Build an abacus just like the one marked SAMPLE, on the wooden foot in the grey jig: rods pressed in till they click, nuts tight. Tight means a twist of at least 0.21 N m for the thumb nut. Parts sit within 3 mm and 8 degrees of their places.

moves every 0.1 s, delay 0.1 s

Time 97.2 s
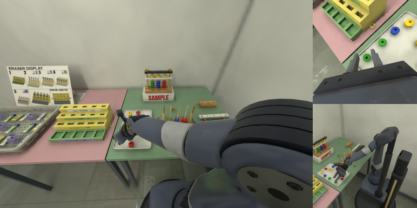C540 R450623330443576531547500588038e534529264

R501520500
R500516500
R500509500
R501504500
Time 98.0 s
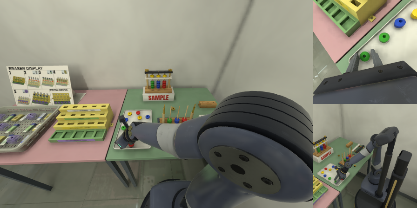C540 R450632330443576531547500588038e529530269

hold
hold
R500499499
hold
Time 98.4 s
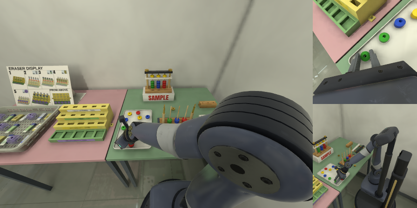C540 R450632330443576531547500588029e529530269

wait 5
R501499500
hold
hold
R501500500
R501499500
R501493500
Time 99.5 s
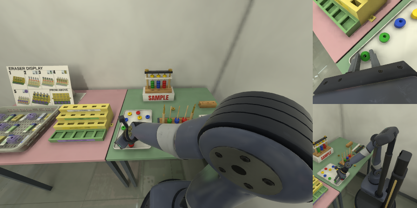C540 R450632329443576531547500588029e529530268

R502485501500501500500
R510476504500504500500
R519470508500507500500
R530469512500510500500
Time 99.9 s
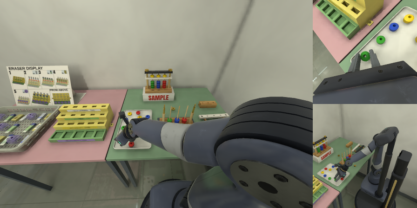C540 R453624331444576533551500586029e533530265

R538471515500513500500
R541471517500515500500
R542472518500516500500
R542472518500516499500
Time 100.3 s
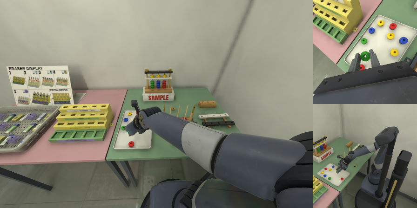C540 R466613336450576541564500577029e544530253

R541472518500516499500
R541472518500515500500
R542472518500515500500
R542472518500516500500
